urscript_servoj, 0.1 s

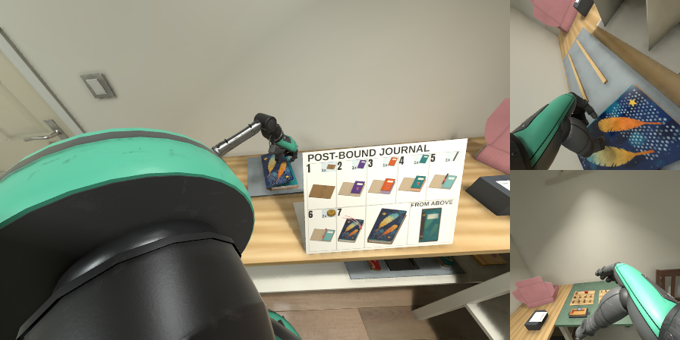R joints 84 118 -32 119 101 -59 72, 380 -427 568, 67 43 -60, 67 -71 24, 96, tips 15 -12 123, 21 106 124, 4 106 125, -13 107 122, -28 104 102. L joints 4 58 12 92 63 -67 -38, 472 517 74, 1 29 -96, -88 46 13, 23, tips 15 -20 124, 15 -73 125, 6 -44 75, -10 -40 66, -21 -39 60. Torso joints 270. Base. Head 58 38. Camera 88 73 533, 36 67 -65, 84 -53 -8
servoj([1.4663, 2.0558, -0.5629, 2.0698, 1.7668, -1.0351, 1.2628]) # right
rq_move(0) # right
set_thumb([0.015, -0.012, 0.123]) # right
set_index([0.021, 0.106, 0.124]) # right
set_middle([0.004, 0.106, 0.125]) # right
set_ring([-0.013, 0.107, 0.122]) # right
set_little([-0.028, 0.104, 0.102]) # right
servoj([0.0664, 1.0069, 0.2110, 1.6121, 1.1010, -1.1768, -0.6707]) # left
rq_move(193) # left
set_thumb([0.015, -0.020, 0.124]) # left
set_index([0.015, -0.073, 0.125]) # left
set_middle([0.006, -0.044, 0.075]) # left
set_ring([-0.010, -0.040, 0.066]) # left
set_little([-0.021, -0.039, 0.060]) # left
set_torso([0.270])
set_base([0.000, 0.000, 0.0000])
set_head([1.0111, 0.6633])

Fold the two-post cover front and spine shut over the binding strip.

servoj([1.4677, 2.0570, -0.5632, 2.0705, 1.7679, -1.0353, 1.2624]) # right
servoj([-0.0248, 0.9648, 0.3296, 1.6492, 1.1461, -1.1248, -0.7155]) # left
rq_move(195) # left
set_ring([-0.010, -0.040, 0.067]) # left
set_little([-0.022, -0.039, 0.060]) # left
set_head([1.0086, 0.6623])
